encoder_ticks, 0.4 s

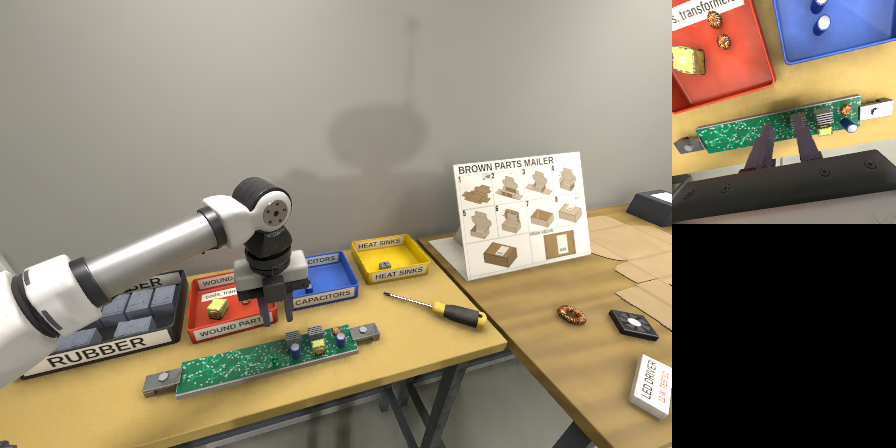R joints -64 106 75 119 69 95 117, 639 5 929, 1 0 -100, 8 -100 0, 28. Torso joints 522. Base. Camera 258 -19 1338, 84 -18 -51, -21 -98 0
1325,3249,2900,3405,2838,3128,3378,28,522,0,0,2048

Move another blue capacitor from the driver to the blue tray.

1318,3233,2908,3502,2841,3095,3304,28,522,0,0,2048
